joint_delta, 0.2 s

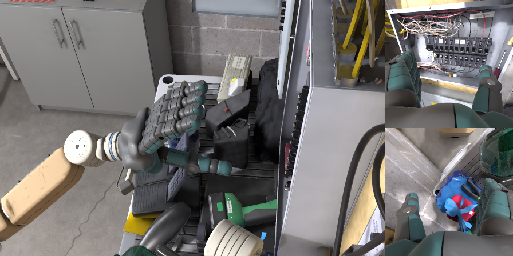R joints 58 -1 61 8 -116 -71, 642 -84 1108, 0 0 -100, 0 100 0, 156, tips 0 -96 181, 43 93 184, 14 93 184, -14 93 184, -43 93 184. L joints 34 20 87 96 -35 -60, 743 121 1375, 69 -68 26, 18 -19 -97, 156, tips 0 96 180, 43 -93 183, 14 -93 183, -14 -93 183, -43 -93 183. Torso joints 688. Camera 437 -324 2046, 34 55 -76, 81 -58 -6

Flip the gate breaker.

done
